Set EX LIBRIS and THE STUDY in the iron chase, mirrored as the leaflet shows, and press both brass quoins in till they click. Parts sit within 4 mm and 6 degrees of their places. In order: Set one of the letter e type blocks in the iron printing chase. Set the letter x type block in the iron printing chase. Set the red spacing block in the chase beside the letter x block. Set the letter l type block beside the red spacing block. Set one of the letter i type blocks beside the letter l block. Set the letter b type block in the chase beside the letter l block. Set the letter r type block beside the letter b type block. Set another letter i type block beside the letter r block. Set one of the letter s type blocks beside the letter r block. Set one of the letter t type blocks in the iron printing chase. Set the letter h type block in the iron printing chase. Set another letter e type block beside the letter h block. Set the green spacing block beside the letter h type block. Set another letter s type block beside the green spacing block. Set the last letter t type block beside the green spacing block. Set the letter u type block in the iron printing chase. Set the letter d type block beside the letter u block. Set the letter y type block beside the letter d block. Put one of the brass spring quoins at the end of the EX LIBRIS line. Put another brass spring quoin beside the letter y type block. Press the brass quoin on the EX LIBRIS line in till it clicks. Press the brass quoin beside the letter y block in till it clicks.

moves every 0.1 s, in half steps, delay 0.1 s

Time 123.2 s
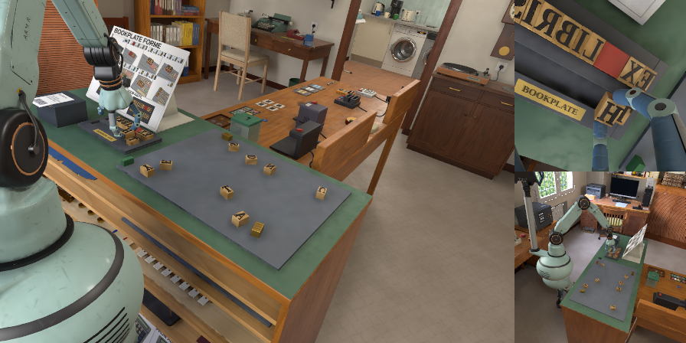C531 R410624500511598518582501442094t500389626i523513647m477514648e399501427

R499514499
R497506497499500501500
R501504499491500505500
R505506503485500510500
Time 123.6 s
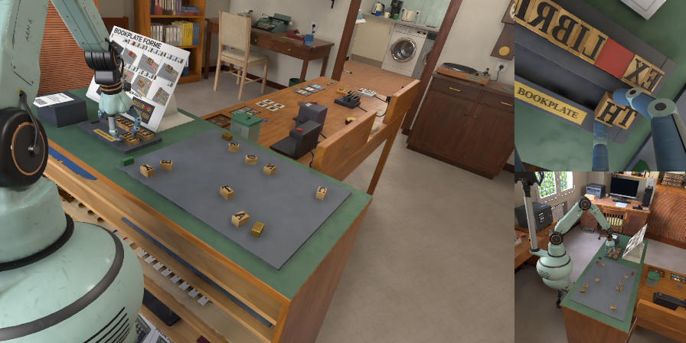C531 R410627500510598517581502442094t500389626i523513647m477514648e399503429

R505504503487500509500
R507502502493500507500
hold
R500500500499500501500
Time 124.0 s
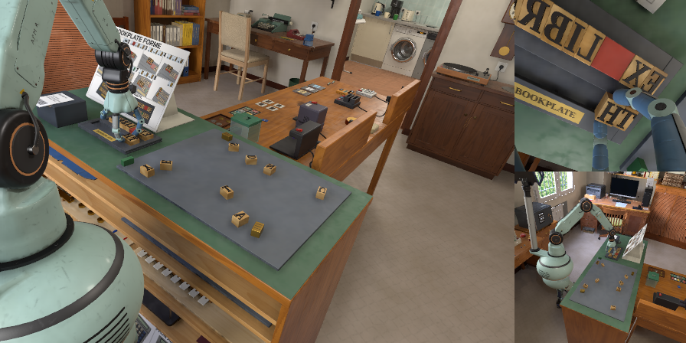C531 R411628500504600509581502442094t500389626i523513647m477513648e401506432

R500500500
hold
hold
hold
Ri504502500m496502500
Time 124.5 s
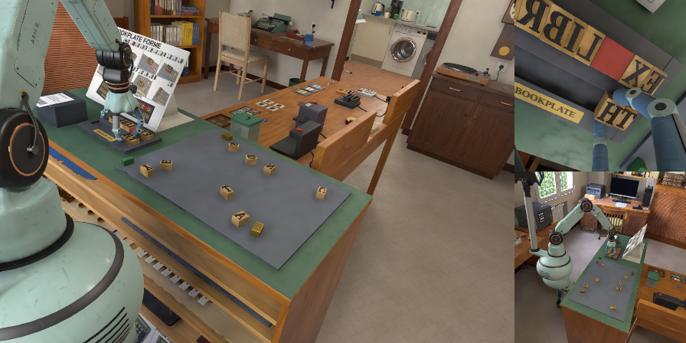C531 R411628500504600508581502442094t500389626i523513647m477513648e402506432

Ri503502500m497502500
Ri503502499m497502499
Ri502502500m497502500
Ri502501500m498501500
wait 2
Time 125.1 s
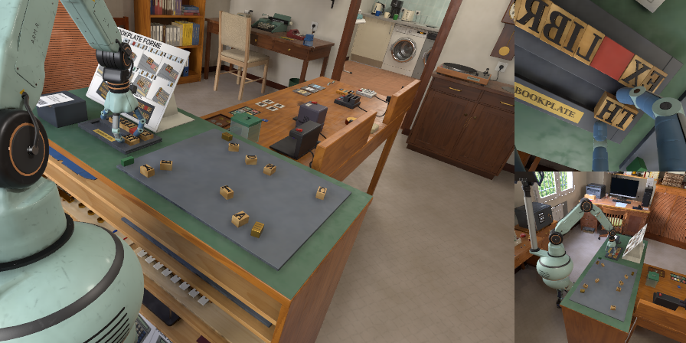C531 R411628500504600508581502442100t500389626i527515647m473516647e402506432

Rm500500499
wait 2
R500482500
R504462496
R527452479499510501500
R553452461497524503500
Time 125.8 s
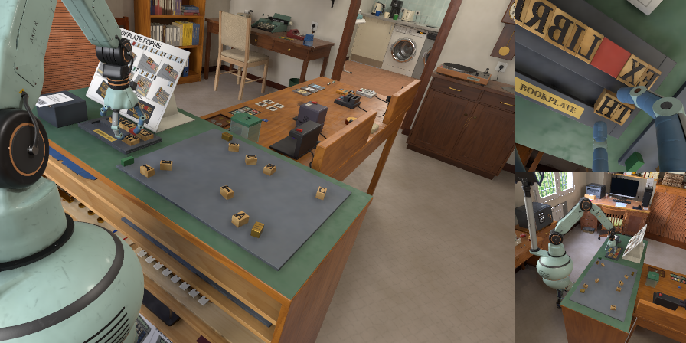C531 R411624499504600508581502442100t500389626i527515647m473516646e402504430

R578466444497542505500
R592484432495558507500
R596496428494568505500
R595500429493568504500
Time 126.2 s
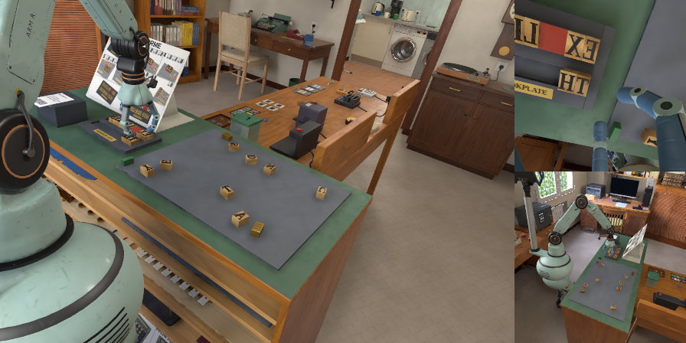C531 R427616488502600505560503420100t500389626i527515647m473516646e409496421

R592506432493558504500
R584512438494546502500
R558522457496526501500
R528528478499508499500
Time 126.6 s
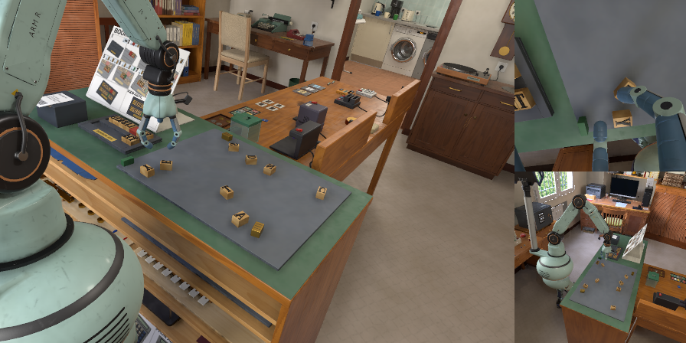C531 R447617473499600501520501402100t500389626i527515647m473516646e418494417

R509518492499502499500
hold
hold
R501518501
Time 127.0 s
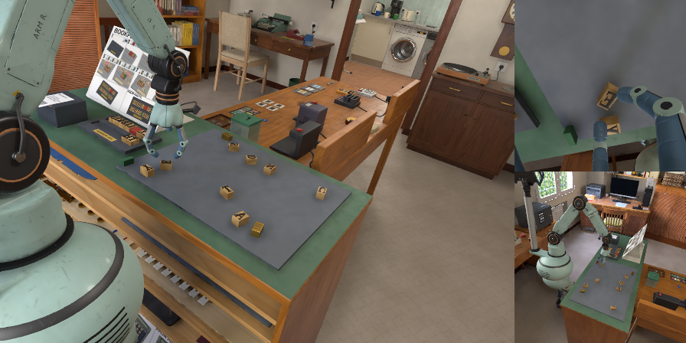C531 R451621470499600500515500401100t500389626i527515647m473516646e420495419

R501536504500502500500
R501538504
R501528501501502499500
R500514500
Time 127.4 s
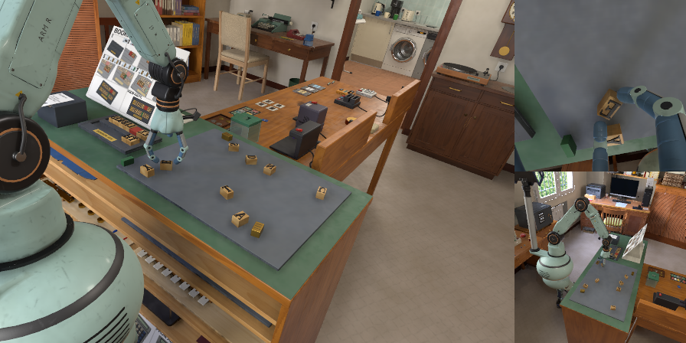C531 R451626470499600500514500401100t500389626i527515647m473516646e422498422

R499504499500500500500
hold
hold
Ri495498500m503498501
hold
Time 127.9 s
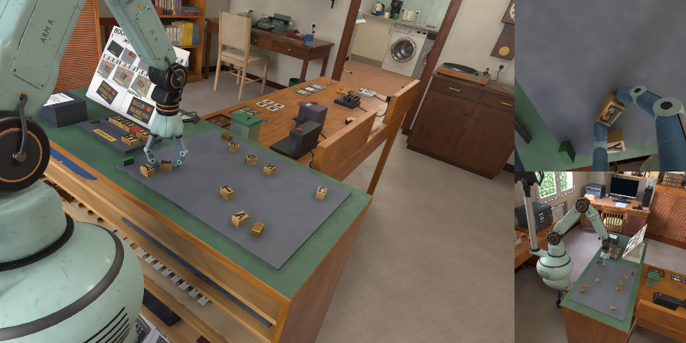C531 R451629470500600500514500401100t500389626i527515647m473516646e422499423

Ri495498499m504498500
Ri497498499m504498499
Ri497498499m505497499
Ri495497499m505497499
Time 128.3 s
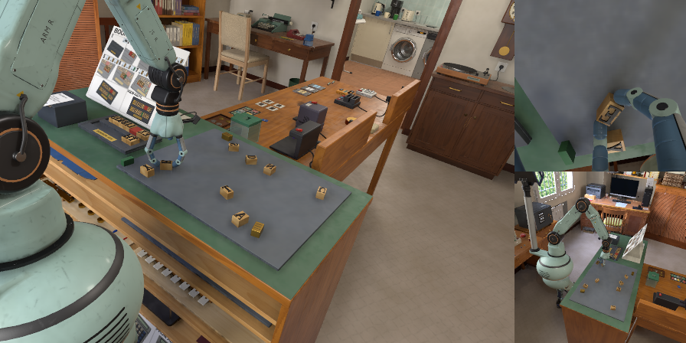C531 R451629470500600500514500401095t500389626i523514647m475514647e422499423

Ri495498499m506498499
Ri494499499m507498498
Ri493500499m508499498
Ri492501498m508500498
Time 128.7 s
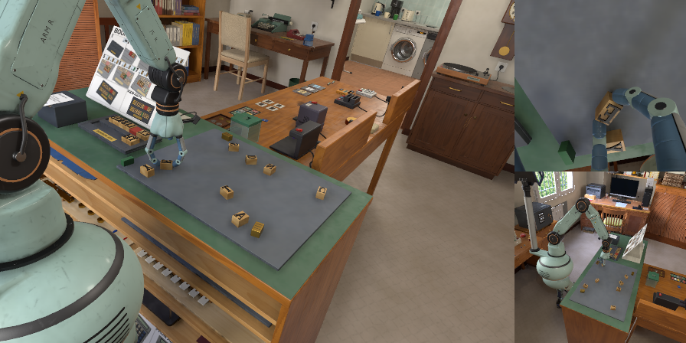C531 R451629470500600500514500401093t500389626i523512647m477512647e422499423

hold
hold
R499484501
R496464504
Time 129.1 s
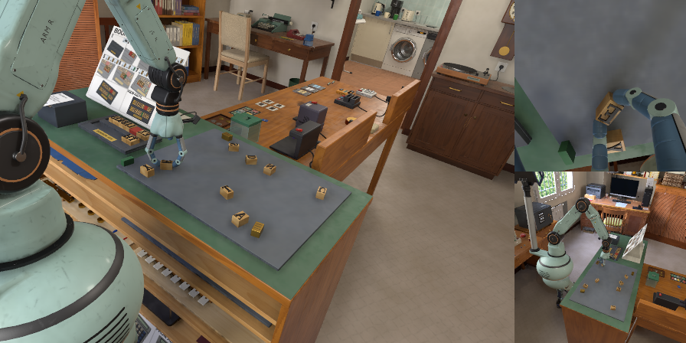C531 R451629470500600500514500401093t500389626i523513647m477513647e422499423

R481450514501492499500
R460446530501482499500
R433460549503468497500
R413480562505454493500
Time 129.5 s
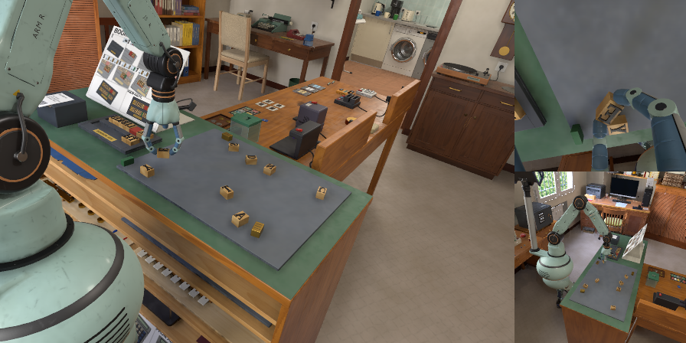C531 R446619474500600501521501402093t500389626i523513647m477513647e418495419

R407494567506444492500
R407498567506440492500
R405502568506440492500
R407504567505446493500
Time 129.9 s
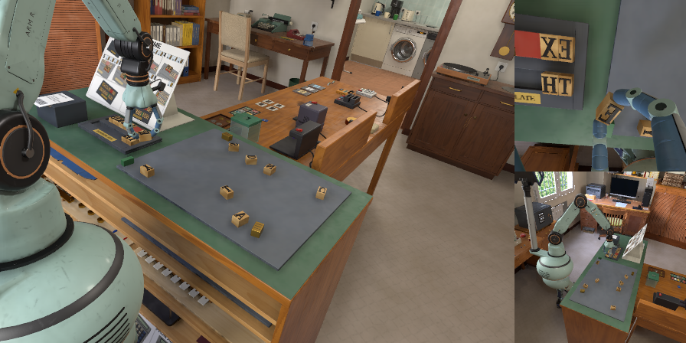C531 R427616488505600506557502418093t500389626i523513647m477513647e407496421

R417508560503458495500
R429514553503468495500
R454522533503482497500
R481526514
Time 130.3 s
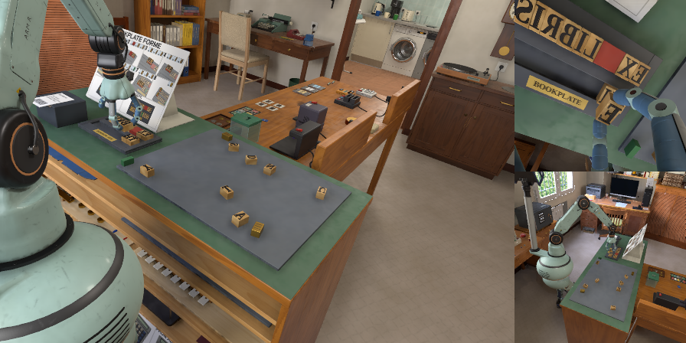C531 R408618501508599510581499442093t500389626i523513647m477513647e399502427

R496518504
hold
hold
hold
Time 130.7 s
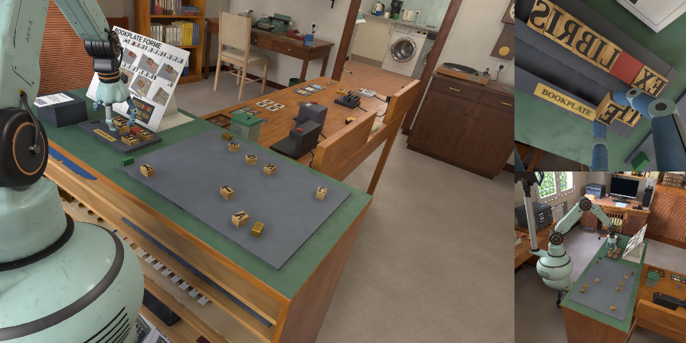C531 R406622503508599511583500444093t500389626i523513647m477513647e398504430

R501512499499500501500
R501522499499498501500
R501524499
R501520499
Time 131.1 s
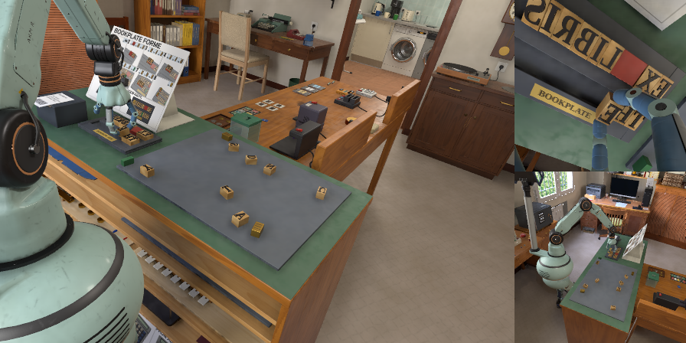C531 R406624503507599511583500444093t500389626i523513647m477513647e398505431

R499512499
R497506497499500501500
R501506499490500506500
R505508503484500512500
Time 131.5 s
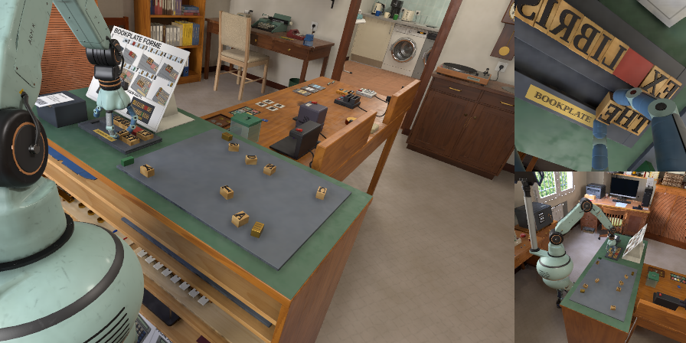C531 R405627503506599509583500445093t500389626i523513647m477513647e398507432

R507506505488500511500i493499498m506499498
R506502500493500507500
R503500500
hold
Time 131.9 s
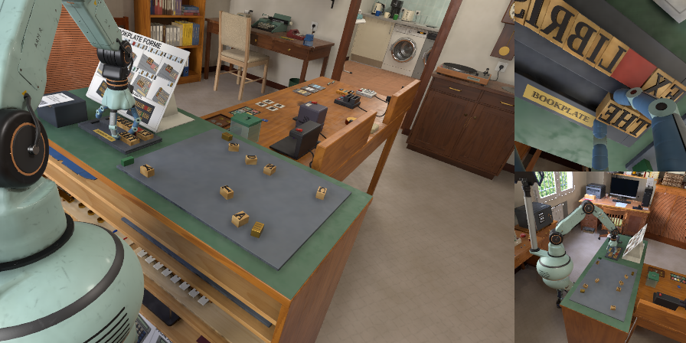C531 R406628503500600501583501445094t500389626i523513647m477513647e401510436

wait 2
Ri504502500m497502500
Ri503502500m497502499
hold
Ri502502500m496502500
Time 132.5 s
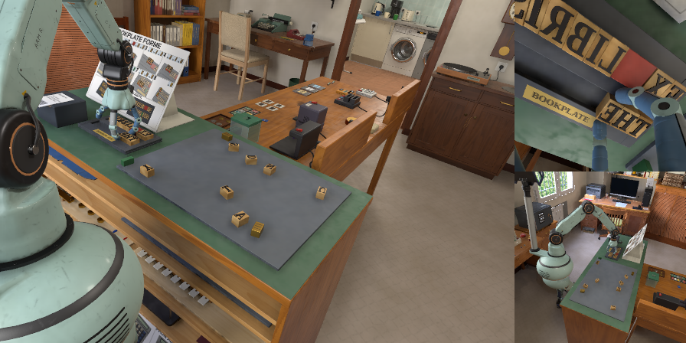C531 R407628503500600501583501445097t500389626i526515647m475514647e401510436

Ri501501500
Rm498501500
hold
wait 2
R501482499
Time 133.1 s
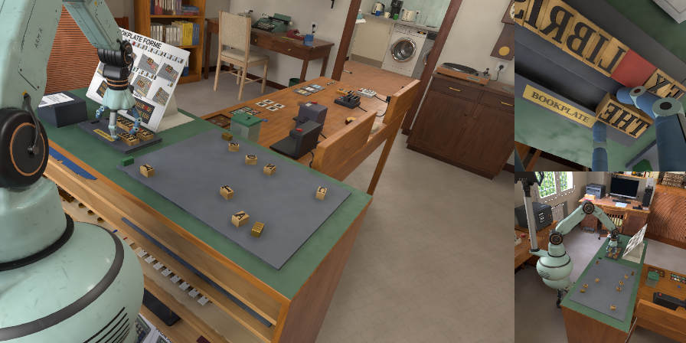C531 R407628503500600501583501445100t500389626i527516647m472515646e401510436

R502462493i501500499
R512448468500502500500
R526448439500506500500
R538462410500510500500
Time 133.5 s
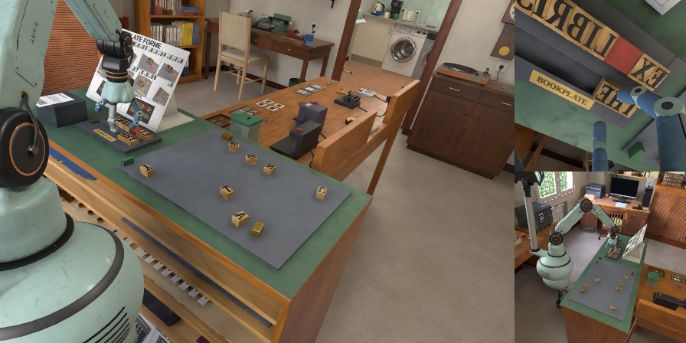C531 R409620498500600501583501444101t500389626i527516647m472515646e402505431

R544484393497512500500
R545500391497512500500
R540510400497512500500
R528520432
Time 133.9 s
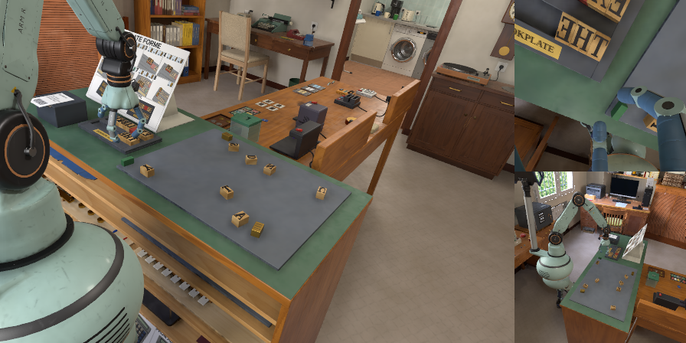C531 R418617476500600501577501437101t500389626i528516646m472515646e404493417

R515526465
R505518488
hold
hold
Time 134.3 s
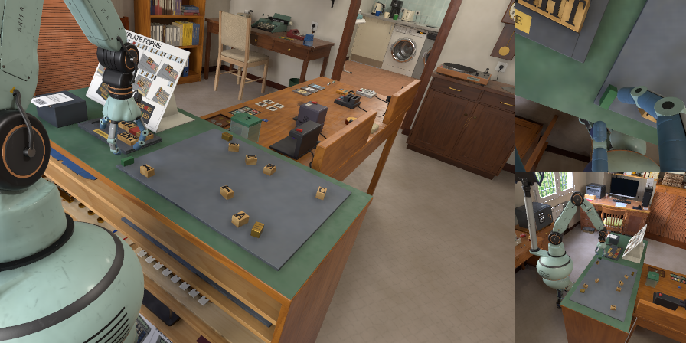C531 R421621468500600500576500435101t500389626i528516646m472515646e406492415

R499520499500496500500
R499538499500492500500
R500538500
R500528500
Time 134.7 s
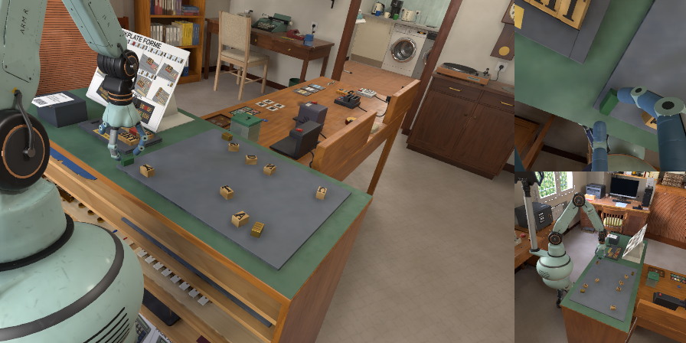C531 R421625468500600500578500438101t500389626i528516646m472515646e406494418

R499516499
hold
hold
Ri497498501m503499501
hold
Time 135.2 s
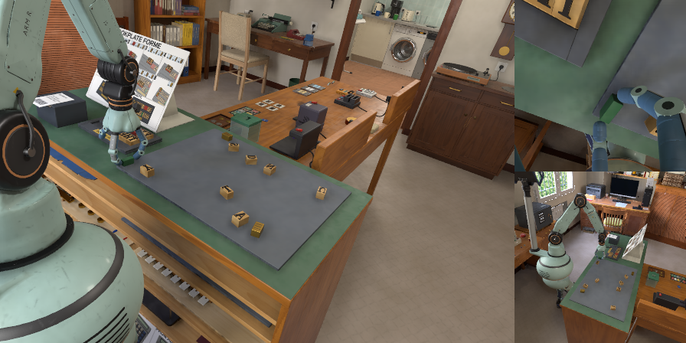C531 R421629468500600500578500438101t500389626i528516646m472515647e406495420

Ri496498500m504498500
Ri495498499m505497499
hold
Ri496498499m504498499
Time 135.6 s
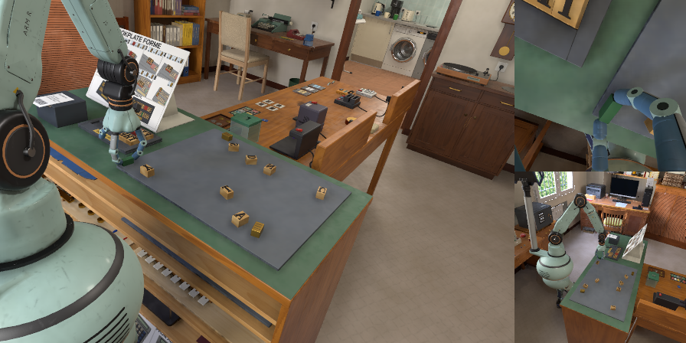C531 R421629468500600500578500438095t500389626i524513647m476513647e406495420

Ri495498499m505499499
Rm506500499
Ri494499499m506500499
Ri494500499m507501499
